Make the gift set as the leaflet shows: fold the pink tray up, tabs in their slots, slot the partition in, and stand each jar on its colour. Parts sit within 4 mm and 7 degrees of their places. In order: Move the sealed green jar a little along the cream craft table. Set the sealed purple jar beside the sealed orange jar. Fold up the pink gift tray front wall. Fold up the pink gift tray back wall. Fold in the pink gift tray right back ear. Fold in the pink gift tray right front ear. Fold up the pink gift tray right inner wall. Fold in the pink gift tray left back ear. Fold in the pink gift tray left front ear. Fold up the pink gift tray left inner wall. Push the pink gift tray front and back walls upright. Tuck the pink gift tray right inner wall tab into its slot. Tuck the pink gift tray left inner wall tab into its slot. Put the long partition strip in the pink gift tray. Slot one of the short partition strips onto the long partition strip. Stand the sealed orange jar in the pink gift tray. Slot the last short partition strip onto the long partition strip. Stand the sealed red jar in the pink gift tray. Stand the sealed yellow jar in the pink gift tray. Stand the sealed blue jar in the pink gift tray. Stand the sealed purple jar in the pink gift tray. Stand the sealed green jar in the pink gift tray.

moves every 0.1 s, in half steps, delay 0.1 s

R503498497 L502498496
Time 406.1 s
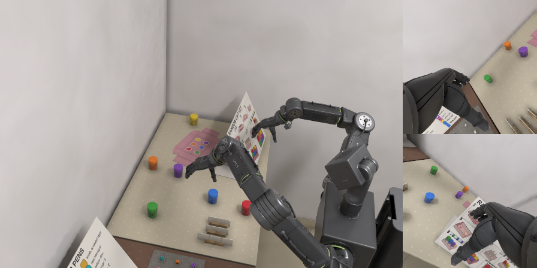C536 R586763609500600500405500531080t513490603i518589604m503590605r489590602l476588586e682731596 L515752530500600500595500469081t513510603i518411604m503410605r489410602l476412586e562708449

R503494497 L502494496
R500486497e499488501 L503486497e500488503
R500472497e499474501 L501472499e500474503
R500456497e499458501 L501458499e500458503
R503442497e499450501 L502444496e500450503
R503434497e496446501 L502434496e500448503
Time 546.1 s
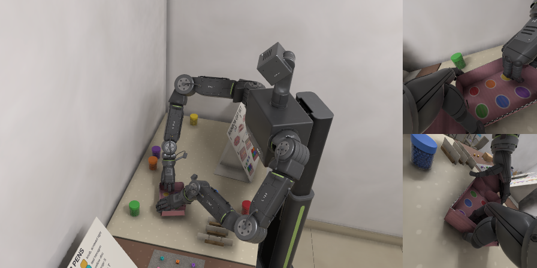C536 R484830592499600507505507400007t512529603i519549604m505549603r491541552l482536542e497724652 L488823560497594534599498515081t512531589i516391591m503390591r489389588l474395570e561776489

R502508500502502500500t500509497i499499500
Rt502509498 Li501503501
Ri500501500 Lt499500500i501502501
hold
Rt501509497 Li501501501
hold
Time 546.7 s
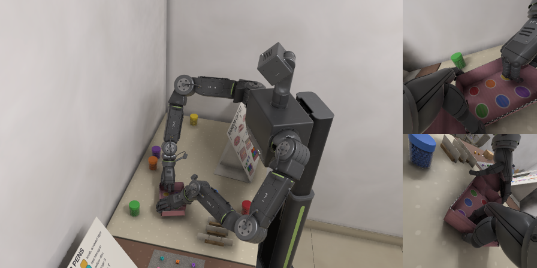C536 R484830592499600509504509401008t513528603i519548603m505549603r491540552l482535542e496723650 L489823560497594534599498515081t512531589i517391591m503390591r489389588l474395570e561776489

Lt499500499i501501501
R502508502 Lt498499499
R502510502 Li501501500
Rr500499499 Lt500500499
Lt501500500
R502510502t501509498 Lt502500500
hold
Li500500501
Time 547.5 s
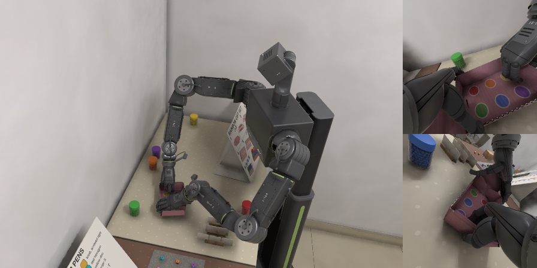C536 R484830592499600509504509401008t513527604i519547603m505549603r491540551l482535542e496724650 L489824560497594534599498515081t513531588i518391590m503390591r489389588l474395570e561776489

Lt501500501
hold
R503510503
R503508503498500498500t501506498 Lt499500500i500501500
R505504503494498499500t500501500i500501500
R505500505489496498500t500499500r500500501
R505494505485494499500t500499500i500502500m500502500r500500501 Lt499500500
R503490505485494499500i501507502m500500502r501494504l500497508
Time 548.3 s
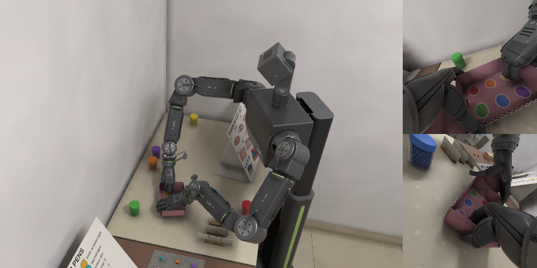C536 R484830592500600507505507400010t512525604i519548603m505549603r491540551l482535542e497725652 L489824559497594534599498515081t513531589i518390590m503390591r489389588l474395570e561776489

Ri501507502m500499502r501494504
Rt500501500 Li500499500
Ri500503501m500495500
Rt500502500m500495500
Rt501506499i500499500m500499499
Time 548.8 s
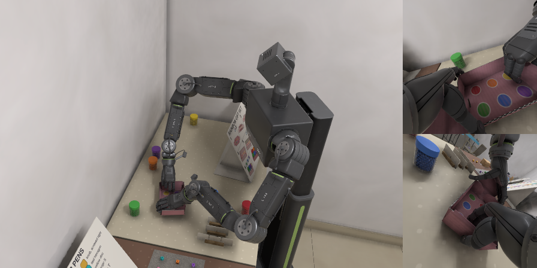C536 R484829592500600500508501400017t512522605i520556605m505548606r492534555l482532550e499728657 L489824560497594534599498515081t513531589i518390590m503390591r489389588l474395570e561776489

Rt502524492i499490497m500493495r500500498l501501499
Rt505538481i498482493m499485490l501500498
Rt506543474i497481492m498482488l501500498
Ri498489495m499485491r500500498l501500498 Li499502501
Rt506541474m499488493
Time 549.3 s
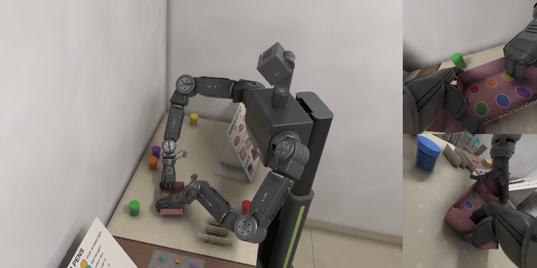C536 R484830592500600501509501400000t513528604i517541600m505541602r491536555l482533549e499727657 L488823560497594534599498515081t513531589i519387588m503389591r489389588l474395570e561775489

Rr500500498l500500498 Li498504503
R502496500t506539475r500500498l500500498 Li498505503
R502500498500502500500t504533481i500496498m499490494r500500498l500500498
R502504498504502501500t503529486i501498500m500492496 Li499505503
R502508498508502500500t502525488i501500500m499494497r500500497l500500498 Li499504503
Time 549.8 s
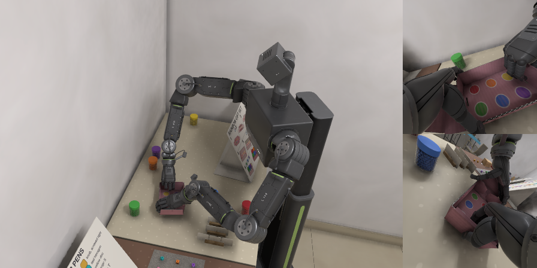C536 R484829592500600502509502400000t513529603i517542601m505542603r491538554l482534546e498727656 L488823560497594534599498515081t512531589i517389588m503389591r489389588l474395570e561775489

R503512497510502500500t501523490i500501501m498495497 Li500504504
R503512497510502500500t501521491l500500498 Lt501500500
Rt501520492i500501500m500496498r500500498l500501499 Li501505504
Rt501518493m500496499l500501499
Rm500497500
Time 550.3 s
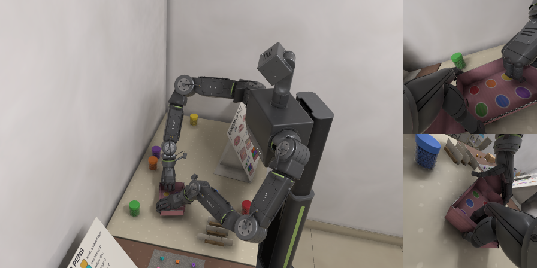C536 R484830592499600509508509401002t513529603i518544602m505543603r491539552l482534544e497724650 L489823560497594534599498515081t513531589i517390590m503390591r489389588l474395570e561776489

R502508500l500501499
Rt500517493
Rt500517494 Li502503502
Rt500516494 Lt499500500
Rt500511496m500498499
R502506500t500503499m500499500
R502504500t500499500i500501500m500501500r500500501
R502500500t500499500i500502500m500502500r500500501
R502494502498502500500t500499500i500503501m500503501 Li501502501
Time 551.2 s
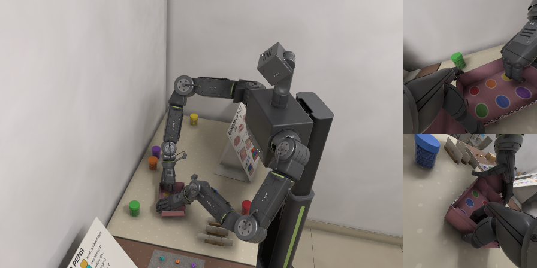C536 R484831592499600509508509401005t513526604i519546602m505543603r491539552l482535542e496724650 L489824559497594534599498515081t512531589i518392591m503390591r489389588l474395570e561776489

R505482503494504499500t500499500i500503501m500504501
R507472505485504499500t500499500m500504501r500500499 Li500499499
R508472506477504499500t500499499i500500499m500503500 Li499497499
R505480511469502499500t500501499i500498499m500502500 Li499497499
R504488516467502497500 Li499499499
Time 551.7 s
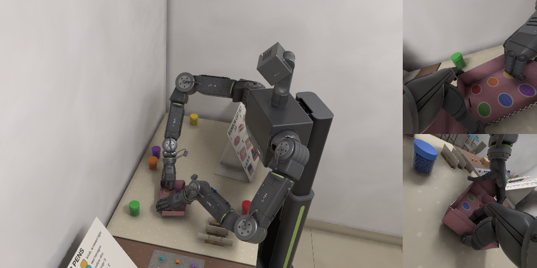C536 R485827592500600500506500400014t513521604i519548602m505548604r491540552l482535542e498724656 L489824560497594534599498515081t512531589i518390590m503390591r489389588l474395570e561776489

R500494518469502499500t501505499
R499496515477502499500t501507498m500499500
R500498508t501509498
Rt501511498i500498500
R502498500496500501500t501512497r500499499
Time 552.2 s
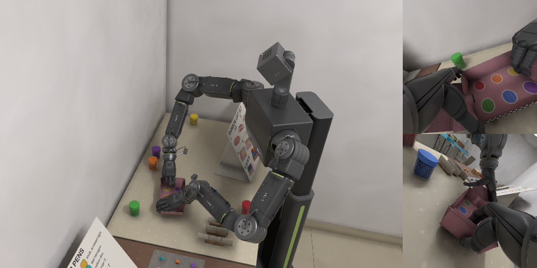C536 R485826595501599484505484401017t513518604i519547602m505548604r491540552l482535542e506734670 L489823560497594534599498515081t513531589i518390589m503390591r489389588l474395570e561776489

Rt501513497 Li500501501
Rt501514497
Rt501514497r500498499
Rt500514496 Lt501500500
R502498498t500514496
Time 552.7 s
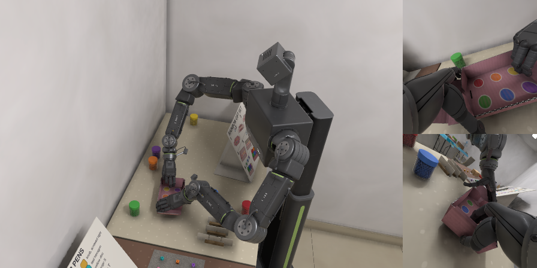C536 R485826595501599483506483402013t514521604i519546602m505548604r491539552l482535542e507735671 L489823560497594534599498515081t513531589i517389589m503390591r489389588l474395570e561776489

Rt500515496
Ri500499499 Li501502502
Rt499515495 Lr500501500
R502500498502500500500t499516495 L502486500
R503504495510498500500 L502454500t499500500e490482492
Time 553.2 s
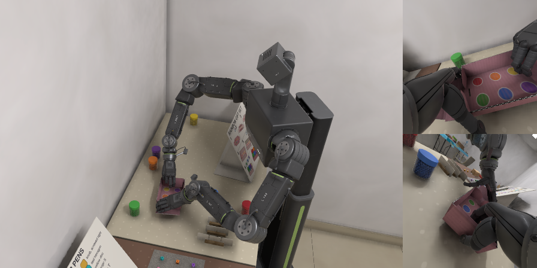C536 R485826595501599483506483402011t514523603i519546602m505548604r491539551l482535542e506735671 L489823560497594534599498515081t513531589i517389589m503390591r490389587l474395570e561776489

R502508491519494502500 L505426503499500504500i501502501e487476489
R504510489525494503500i499499500r501500500 L515414513496502511500i500501500e490480490
R502510489527492502500t499508497 L528424524492502520500i500499499e498496498
R502510491527492502500t499506498 L539446536491504531500
R501508494525494503500t499498502i501508503m500499502r500495505l500497508 L545468545488506538500
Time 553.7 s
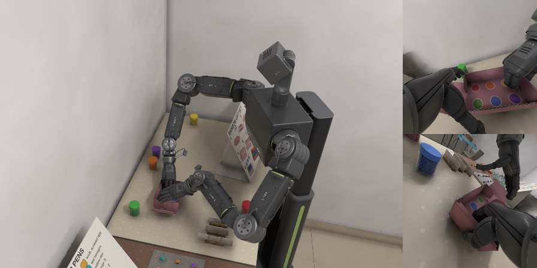C536 R485828593500600497510497401004t513530602i518547602m505548604r492539551l482535542e501729662 L491809562490594531599506514081t512531589i518391590m503390591r489389588l474395570e560773487

R502506498517496502500t499495503m500498502 L550480550486506540500
R502502500t500495502m500497501 L550486550487506542500
Rt500505499i501500500m500498499 L550488550487506542500
Rt502524491i499490497m499492495r500500498l501501499 L545490545488506538500
Rt505538479i498482493m499485490l501500498 L531492530
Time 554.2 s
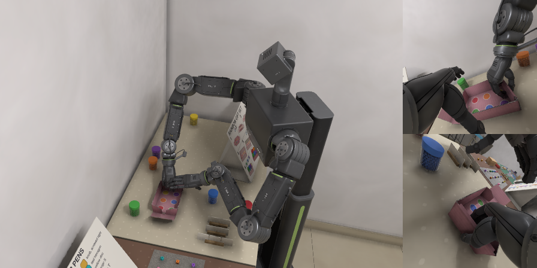C536 R485829593499600507512507401010t513528604i520554605m505546605r492534556l482532550e497724653 L500805572464590523593535508081t512531589i518390590m503390591r489389588l474395570e565779492

Rt506536476i497481491m498482487r500500497l501500498
Rt505533478m499482488l501500498
Ri499481491m499482488r500500498l501500498 L502500502500500502500
Rt502532479r500500498l500500498
Ri500481492r500500498l500500498
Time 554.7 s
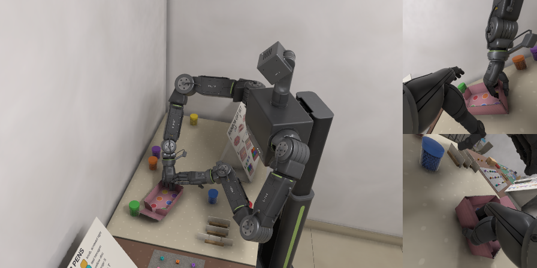C536 R485829593499600507512507401000t519534602i523549603m505543603r492534552l483533547e497724653 L502804575457588521590542506081t512531589i518390590m503390591r489389588l474395570e567782495

Rt498534477i494484493m498484490r500500498l500500498
hold
Ri497483492r500500498l500501498
hold
hold
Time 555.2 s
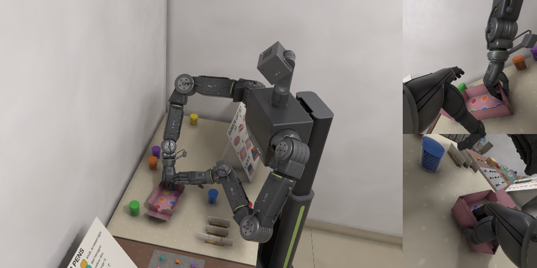C536 R485829593499600507512507401000t518534603i523549604m505542604r492535551l482533544e497724653 L502804575457588521590542506081t512531589i518390590m503390591r489389588l474395570e567782495

Rt498535476i493486493m498485490r500501498l500501499
Lt509494505i500499499m500499500
Lt537471509i502496497m500494500r500498500
Rt498534476i496483492r500501498l500501500 Lt554442500i503494496m500490499r498495498l498500500
Lt546418481i504492494m501487497r497494498l495501501
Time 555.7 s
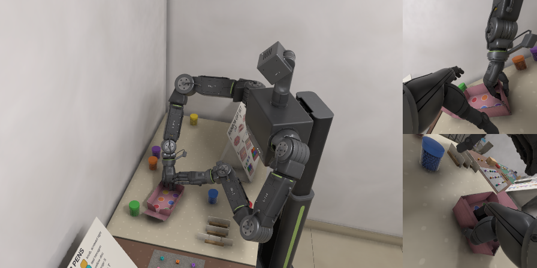C536 R485829593499600507512507401000t518534602i521549604m505542604r492536548l482535543e497724653 L502804575457588521590542506081t548506598i520386587m503383591r489387587l474395570e567782495

Lt509413467m501490497r496492495l493501500
Rt497536476i493487494 Lt481435471i502496496
Lt477466484r499499499l497500499
Lt487490497i498504504m500502502
Ri496485493m498486491 Lt494507506i493527520m499528516r501516512l499503503
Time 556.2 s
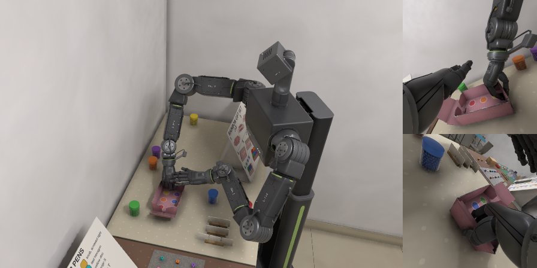C536 R485829593499600507512507401000t517533603i520548604m505543604r492537547l482535543e497724653 L502804575457588521590542506027t553416563i523380582m504373588r485380583l468398573e567782495

Lt491520512i492555526m499570510r503553516l503528514
Lt482532509i495570516m501580481r505579491l510559503
Lt473537498i498554503m502558460r505566463l513563477
Lt478528494i500529497m502522465r503532458l508539464
Rt497535476m498486491 Lt486517496r501507477l505511475
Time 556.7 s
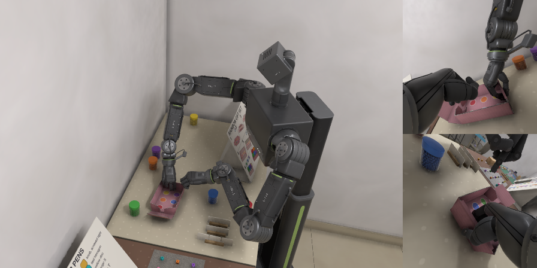C536 R485829593499600507512507401000t517533603i520548604m506543604r492537547l482535543e497724653 L502804575457588521590542506000t529451572i514455606m505461572r491464570l477465569e567782495

Lt493507498i501503499r500501493
Rt496534477i497486493m498487492 L502500500t497502498r500500497l501500496
Rt493528483i497489495m499490494 L499508523497500497500t498501499i500501500e507518531
Rt491523488i498492497m499493496 L497520550492500494500l501499497e513536569
R502500500t490519491i498494498m499495498 L493530571490502492500e522548598
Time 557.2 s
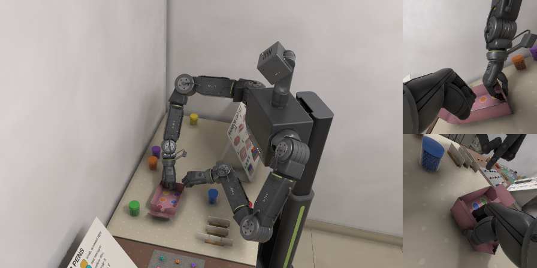C536 R485829593499600507512507401000t516533602i520549604m505543604r492537547l482535543e497724653 L502805576458588521591542506000t518463568i515460604m505463563r491466555l481468551e568783496

Rt491516492i499495498m500496498 L492536576490502492500e525546603
Rt492514493i499496498 L489538562e521532583
Rt493513494i500497499 L489538543497500497500
Rt493512495m500496498 L491530525
L495520513
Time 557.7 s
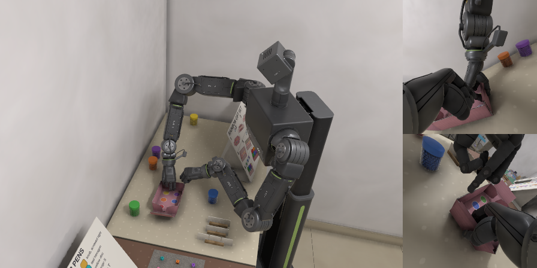C536 R485829593499600507512507401002t514533603i519549604m505544605r492537547l482535543e497724653 L499813589463591516593537503000t518463568i514460605m505463563r491466555l482467550e571791514

Rt493511495i500498499
hold
hold
hold
Rt494510496i500498500 L497506503
L491514506
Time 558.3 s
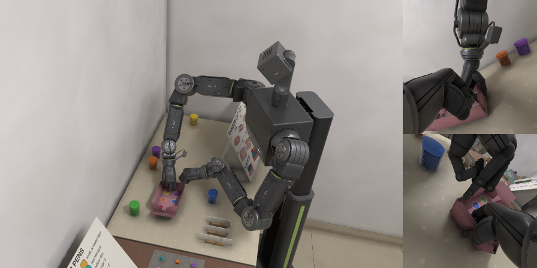C536 R485829593499600507512507401002t514532603i520550604m505545604r492537547l482535543e497724653 L499815590463591516593537503000t518463568i514460605m505463563r491466555l482467550e571791516

L489516507
L495516503
L500514500
L502514498
Rt494508497i500499500m500497499 L502514498
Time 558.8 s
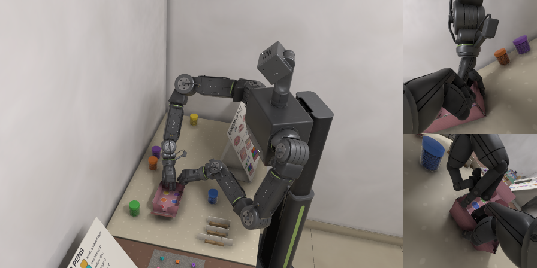C536 R485829593499600507512507401002t514532603i520550604m505545605r492537547l482535543e497724653 L497818592463591516593537503000t518463568i514460605m505463563r491466555l482467550e571791518

Rt495506497i500501500m500498499 L502516498
L502516498
Rt495508496i500499499m500497498
hold
Rt496509497i500497500m500495498 L500516498498500498500
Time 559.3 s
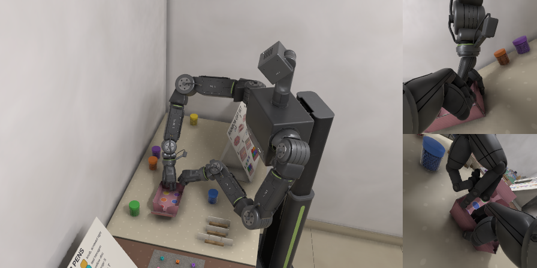C536 R485829593499600507512507401004t513532603i520551604m505546605r492537547l482535543e497725653 L497819592462591517592538503000t518463568i514459605m505463563r491466555l482467550e571791518

R500498498
Rt497510496
Ri499498499
Rt497511496 Li500501500
Rt497510496
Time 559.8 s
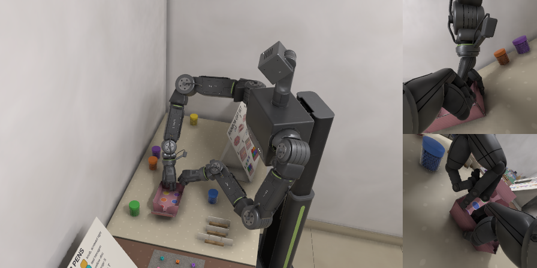C536 R485829593499600507512507401003t513532603i520550605m505545605r492537547l482535543e497725653 L497819592462591516592538503000t518463568i514459605m505463563r491466555l482467550e571791518

L499518496
R500500500 L500520498
L500522498
Rt496509497i500499500m500496499 L500524498
Li500499500
Rm500496498 Li500501500
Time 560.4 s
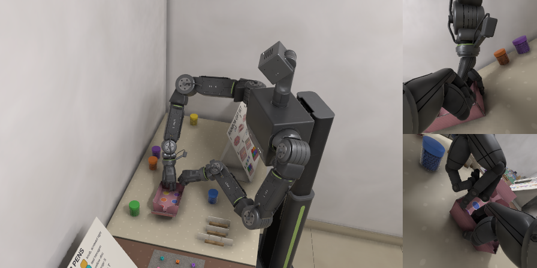C536 R485830593499600507512507401004t513532604i520550605m506546605r492537547l482535543e497725653 L497819592461591517592539503000t518463568i514459605m505463563r491466555l482467550e572791518

hold
hold
Li500501500
hold
R498502498
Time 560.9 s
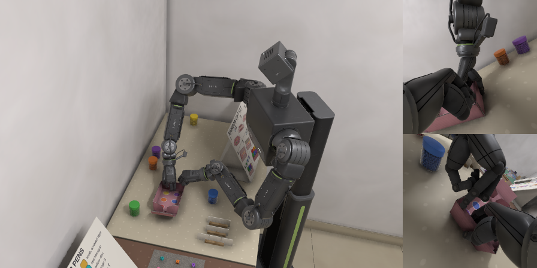C536 R485830593499600507512507401004t512532604i520550605m506546605r492537547l482535543e497725653 L497819592461591517592539503000t518463568i514459605m505463563r491466555l482467550e572791518

hold
hold
R498500500t498508496 Li500501500
hold
Li500502499
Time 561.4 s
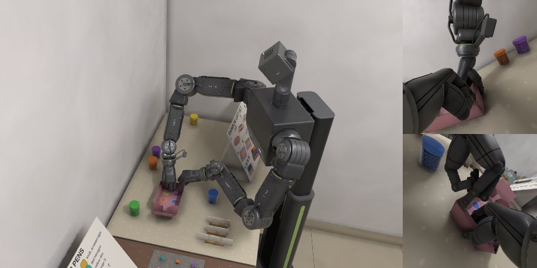C536 R485830593499600507512507401004t512532603i520550605m506546605r492537547l482535543e497725653 L497819592461591517592539503000t518463568i514458605m505463563r491466555l482467550e572791518

Li501503499
Li501505498
Rt499506499i500499500m499497499 L499524496i500503499
Rt500501500i500499500m500499500 Li500503499
Rt500499500i500501500m500501500 L499526496i500504499
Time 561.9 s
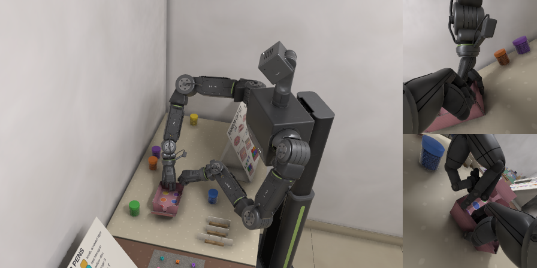C536 R484829593499600507512507401004t512531604i520550605m505546605r492537547l482535543e497725653 L497819592461591517592539503000t518463568i514456606m505463563r491466555l482467550e572791518

Rt500498500i500502500m501502500
Ri500503500m500502500 L499528494i501506498
Rt500498500i500503500m500503500 Li501508497
Rt500495500i500506500m500508500r500500501l500500501 L499528494
Rt500494500m500511499r500497503l500500503 Li502509497
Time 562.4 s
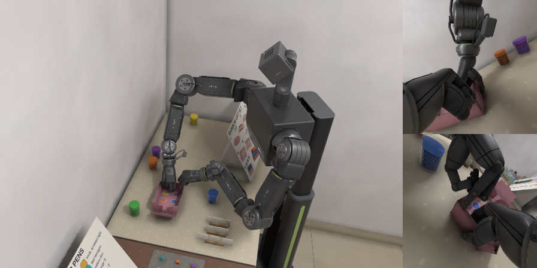C536 R485829593499600507512507401012t512528604i520554605m506551605r492537547l482535543e497725653 L497819591461590517592539503000t518463568i514456606m505463563r491466555l482467550e572791518

Rt500495501m500507500r500498504l500499503 Li501508497
Rt500497501m499502500r500498507l501498505 Li501509497
Ri500499500r500499507l501498503 Li501511496
Rt500499500r500499507 Li502511496
Rr500500506l500500501
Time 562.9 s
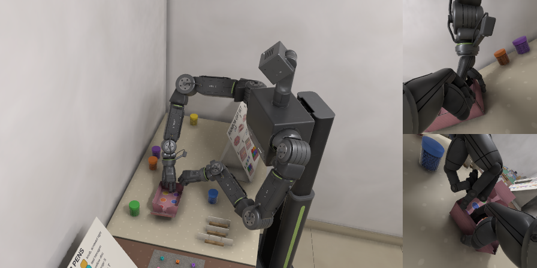C536 R485829593499600507512507401022t512523605i520557605m505557605r492534554l482533548e497725653 L497819591461590517592539503000t518463568i514457605m505463563r491466555l482467550e572791518

Rr500500505l500500502 Li502511496
hold
Rt500503500i500498500m500497500r500499499 L499526496i502512495
R500500500502500500500i500497500r500500497 L499518496
R500500498504500501500t501504499i500499500m500499500l500500499 L499510494i502512495
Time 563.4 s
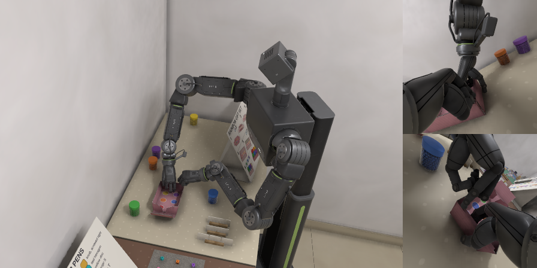C536 R485829593499600507512507401019t512523604i520556605m505555605r492534558l482533550e497725653 L497819591461590517592539503000t518463568i514457605m505463563r491466555l482467550e572791517

R500498498506500501500t501509498i500497500m500497499r500500497l500500498 L501504494i502513495
R502498498506500501500t501513496i500495499m500494498r500500497 L503498495
Rl501500498 Li501512495
Ri499495499m500496499r500500497l501501498 L504498499
Rt501506498 Li501509495
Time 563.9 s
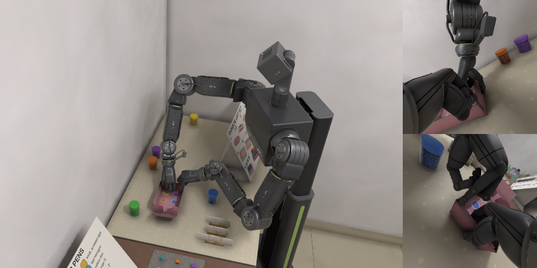C536 R484829593499599510512510401005t513532602i520551604m505549603r492534554l482533548e496723650 L497819590462591516593538503000t518464568i516465603m505463563r491466555l482467550e572791517

Rt501505499i500498499l500500498
Rt500503500i500499500m500501501r500500498l500500498 L502504500i500503498
Rt500501500i501500500m500502501r500500498 L502506500i500498501
Rt499500500r500500498l500501498 L502508500i499493503e495498497
Rt500503499i500498500m500499500r500500498l500501499 L504508499i498492504
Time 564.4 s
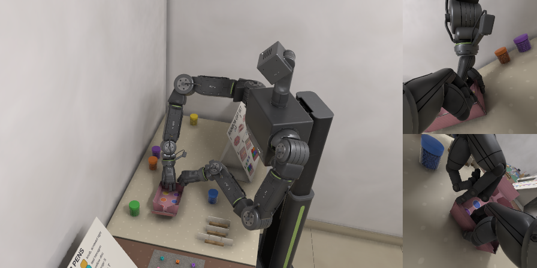C536 R484829593499599510512510401006t513531603i520552605m505549604r492534551l482534545e496722650 L497819591463591516593537503000t518463568i516469600m505463563r491466555l482467550e572791517

Rt501508497i499496499m500497499 L502506498i498491504
Rt502510497i499495499m500496499r500501498l500500499 Li498490504
Rt502510497 Li498490504
Rr500501498 Li498490503
Rt502510496i499495498m500498499l500501499
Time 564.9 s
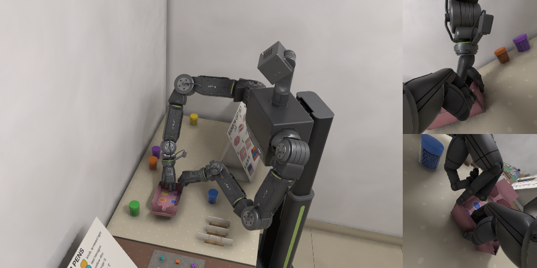C536 R484829593499599510512510401004t512532603i520551605m505547604r492535549l482534543e496723650 L497819590463591516593537503000t518464568i515465603m505463563r491466555l482467550e571791517

Ri499494498m500497499 Li498491503
Rr499501499
Li498490504
L498510500
L498514500
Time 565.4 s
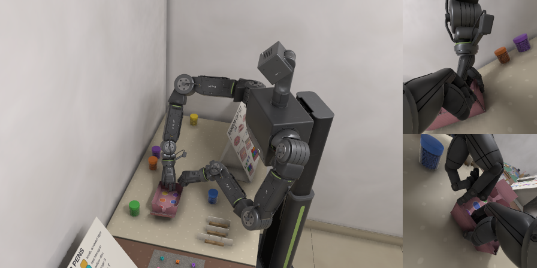C536 R484829593499599510512510401003t512532603i519550605m505547604r491536547l482535543e496723650 L497819590463591516593537503000t518463568i515465603m505463563r491466555l482467550e571791517

L498520500i498489504
L498522498i497488504
Li497486504
Li497486504
Li497484504
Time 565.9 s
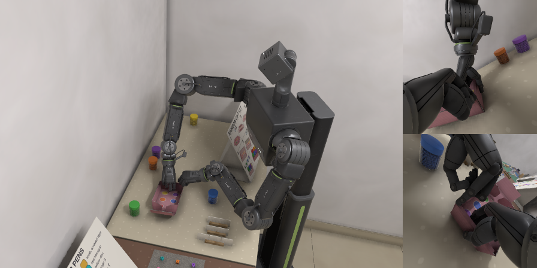C536 R484829593498599510512510401004t512532603i519550605m505547604r491536547l482535543e496723650 L498820591462591517592538503000t518463568i515464603m505463563r491466555l482467550e572791517

Li497483504
hold
Rt503512496i500495499m500498499 Li496481505
Li497485505
Li497487505
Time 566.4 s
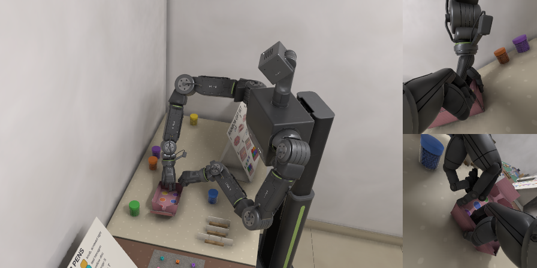C536 R484829593498599510512510401004t512532603i519550605m505547604r491536547l482535543e496723650 L498820591462591517592538503000t518463568i515463602m505463563r491466555l482467550e572791517

L495512497i497487504
L495502497i498489504
L500488492i497488504
L508474488i498490503
R506500499502494500500 L519460483
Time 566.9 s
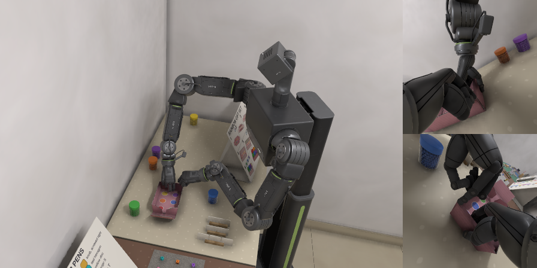C536 R484829593499599510512510401003t513533603i520550605m505547604r491537547l482535543e496723650 L498819590463591516593537503000t518463568i515461604m505463563r491466555l482467550e572791517

R506500501502486502500 L530456477i499497501e508496474
R504500499502478502500 L530464479i500502500e507496476
R504500499502474502500 Li501505499
R503500497502474500500e500516498 Li501505499
R502502500502476500500t501511496i499493498 Le500500498
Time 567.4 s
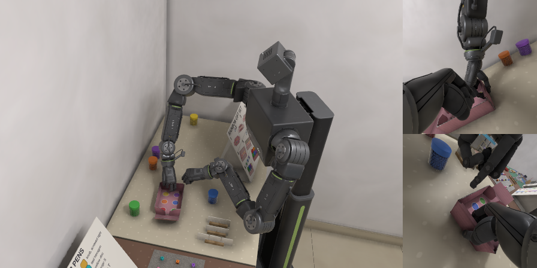C536 R484829593497599511524512404003t514533603i520550605m505547604r491537547l482535543e496723649 L502812587463591516593537503000t518463568i514457605m505463563r491466555l482467550e573791512

R502502500502476502500e504516507
R502500500502478502500
R502502500502482502500
R502502500502488500500e503514505
hold
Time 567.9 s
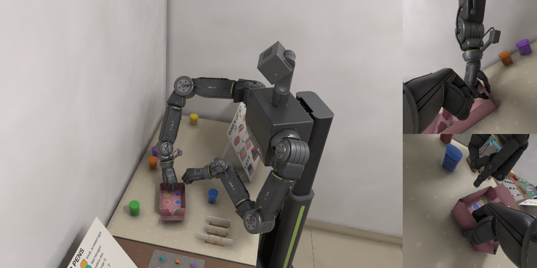C536 R484829593494599512539513409003t514533603i520551606m505547604r491537547l482535543e496725649 L502812587463591516593537503000t518463568i515460605m505463563r491466555l482467550e573791512

hold
hold
hold
L482502473507498486500
L463506447514498472500
L447508428520496461500
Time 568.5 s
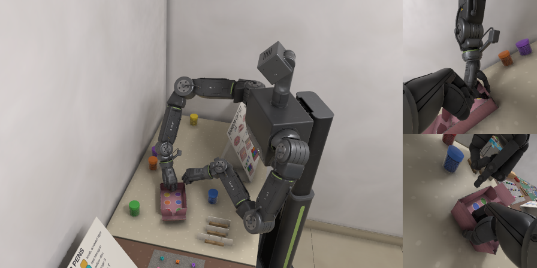C536 R484829593495599512540513410003t514533603i520551606m505546604r491537547l482535543e497726650 L501812586464592516593536503000t518463568i515460605m505463563r491466555l482467550e573791512

L446508422523498456500
Rt499511496m500499500 L446506424523496456500
L449504429520498461500e458462452
L464502449514498472500
L479500470509498484500
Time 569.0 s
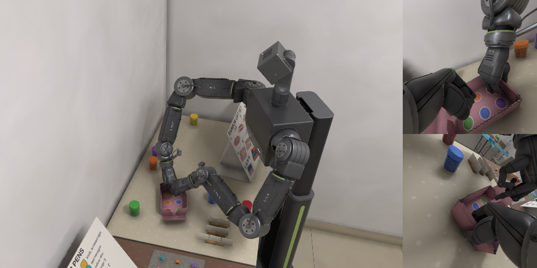C536 R484829593495599512540513410003t514533603i520550606m505547604r491537547l482535543e497726650 L490814570494595532600503509000t518463568i515460605m505463563r491466555l482467550e565783500

L493498487
hold
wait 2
Lt500500502i499496501
Lt498504518i498478504m500497510r500500505l500501501
Lt496522533i499453499m498478529r499492525l500501512
